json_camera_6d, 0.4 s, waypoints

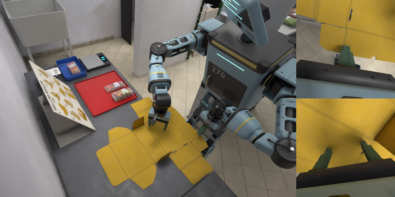R 52 157 1037, -8 69 72, -96 -25 13, 79. L 286 190 1007, -37 73 57, -54 -67 51, 0. Base. Camera 1734, 9 -69 -72
{"right": {"position": [0.052, 0.157, 1.037], "rotation": [-0.275, 0.676, -0.684, -0.958, -0.254, 0.133], "gripper": 0.079}, "left": {"position": [0.286, 0.190, 1.007], "rotation": [-0.753, 0.123, -0.646, -0.544, -0.668, 0.507], "gripper": 0.000}, "base": [0.000, 0.000, 0.000]}

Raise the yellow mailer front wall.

{"right": {"position": [0.052, 0.170, 1.051], "rotation": [-0.276, 0.675, -0.684, -0.958, -0.254, 0.136], "gripper": 0.079}, "left": {"position": [0.307, 0.213, 1.068], "rotation": [-0.653, -0.078, -0.753, -0.555, -0.628, 0.546], "gripper": 0.000}, "base": [0.000, 0.000, 0.000]}
